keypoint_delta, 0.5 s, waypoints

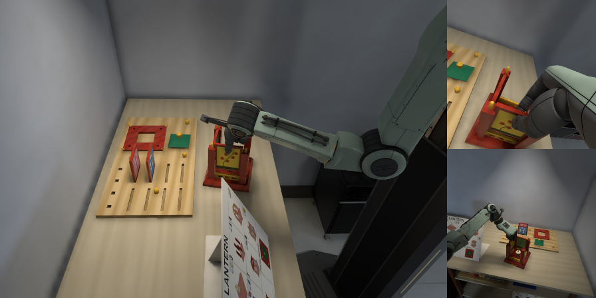R 44 667 773, -18 98 8, 30 -3 95, 0, tips 19 44 149, 22 66 151, 8 53 78, -13 50 70. Base. Camera 846, 2 66 75, 100 -3 0

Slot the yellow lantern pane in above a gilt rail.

R501522500497500496499500504t500502500i500498500m500500500r500500500 B501500500
